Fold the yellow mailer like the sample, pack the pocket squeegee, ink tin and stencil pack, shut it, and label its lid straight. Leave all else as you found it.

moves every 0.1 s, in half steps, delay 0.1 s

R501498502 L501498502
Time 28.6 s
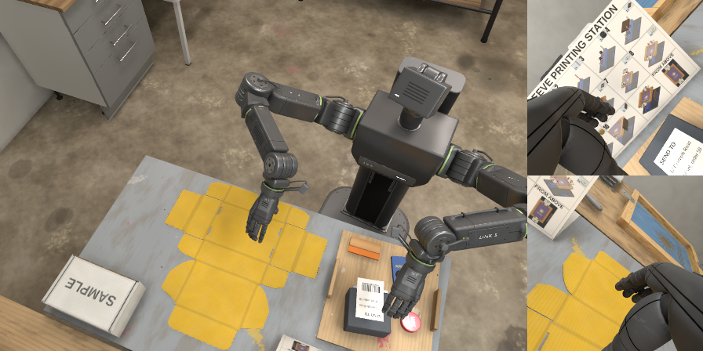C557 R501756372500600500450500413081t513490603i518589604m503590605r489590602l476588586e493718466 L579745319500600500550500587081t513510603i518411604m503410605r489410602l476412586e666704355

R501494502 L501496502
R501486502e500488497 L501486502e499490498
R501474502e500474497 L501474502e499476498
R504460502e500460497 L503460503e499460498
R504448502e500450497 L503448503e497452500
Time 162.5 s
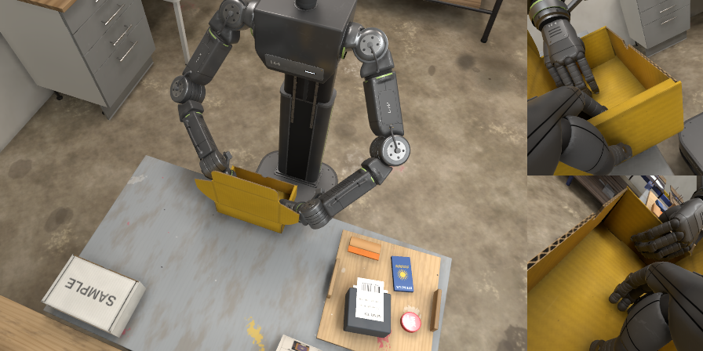C557 R483802419499600499591500458043t513512604i518568605m503567605r490568602l477570592e435747494 L520799406511594531594500466003t515468603i518453605m504452603r490451601l477451591e593739423

R495468503 L498516504499500498500
R496430501t500499500 L499512506497500499500
R496398501500502500500t498501500i500501500m500499500 L499508506496500501500
R489382509502506499500i499502500m500496499 L499506506496500501500
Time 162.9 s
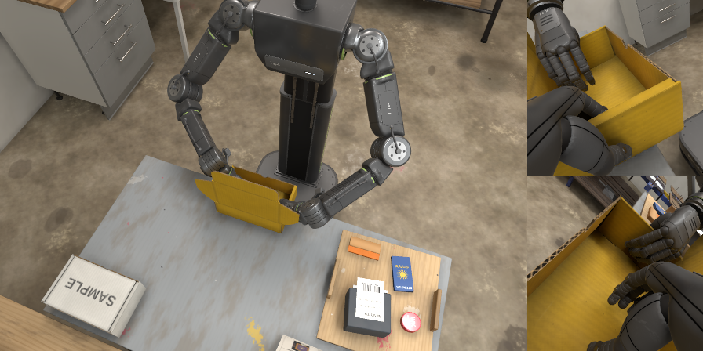C557 R482793419499600500591501458046t514510605i518565605m503572606r490568602l477570592e431745494 L520799406511595530594500465003t515468603i518453605m504452603r490451601l477451591e594739423

R480382520502510499500 L497502507494500502500
R456402546503520498500 L497498507
R432428568505530497500i500501500 L498496504494500502500
R416448584506538494500 L493496490496502501500
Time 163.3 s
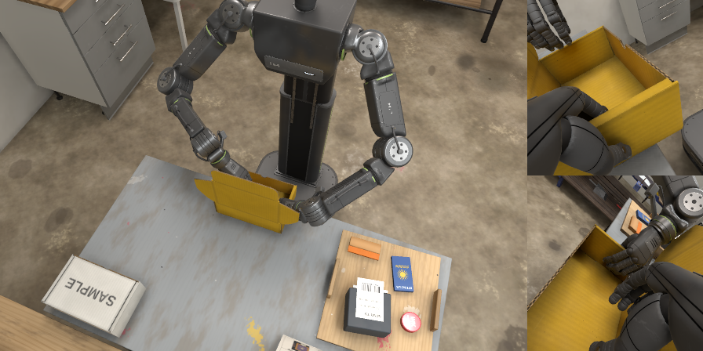C557 R477777423500600501587501451044t513511605i517567605m503568605r490568602l477570592e425740497 L520798406510596527594500465003t514468603i518453605m504452604r490451601l477451591e595739424

R410460592506540494500 L488496474
R408464593506542494500 L482498462498504501500e455486479
R408468593506542494500 L480500455500506500500t506463474m500510495r500504499l500502500e449480476
R406470590505542497500 L481500453e445478474
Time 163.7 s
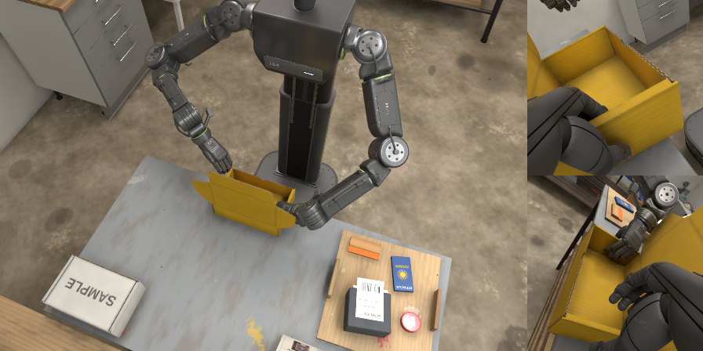C557 R460769440504600503571499429045t513511605i518568605m503568605r490568602l477570592e412728522 L517798401511596526593500462003t514468603i518452605m504451604r490451601l477450592e590737421

R405470588505542497500 L481498453500504500500e441478476
R404472587504544499500 L481498453498504501500e440474477
R404476584501544502500 L483500452498506501500r501505498l501503499e432470480
R405480578501544504500 L483500452497506499500e424470483
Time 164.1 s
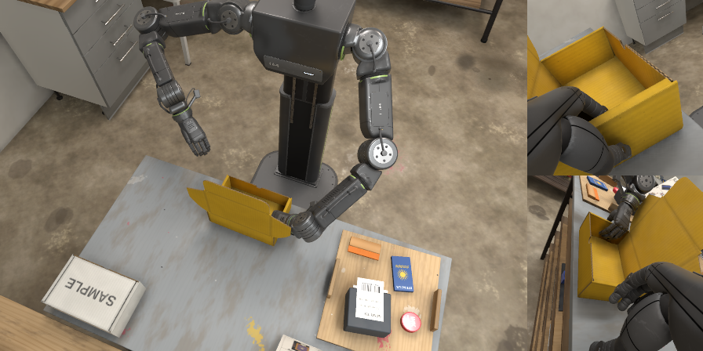C557 R443764455506600503550500413045t513511605i518568605m503568605r490568602l477570592e407705542 L514798393511596526591500459003t514468603i518452605m505452604r489451601l477451592e580733417

R410482571499542506500 L484498453
R436488549501530504500 L489498469497502499500
R467492526 L495498484
hold
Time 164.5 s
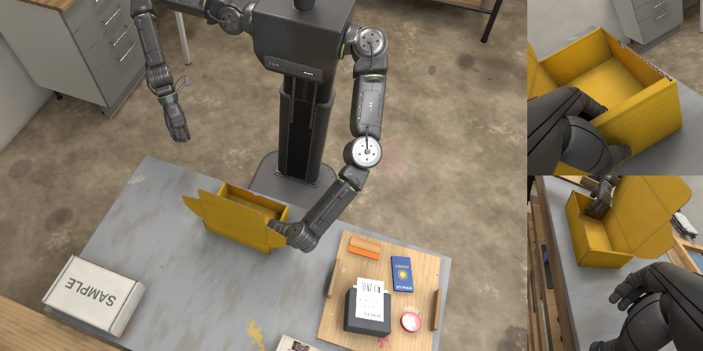C557 R432762463504600502533500406045t513511605i518568605m503568605r490568602l477570592e408684547 L511798387512596526591500457003t514468603i518452605m505452604r490451601l477452591e571730416

hold
hold
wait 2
R504500502 L505500504
R506500501 L508498505
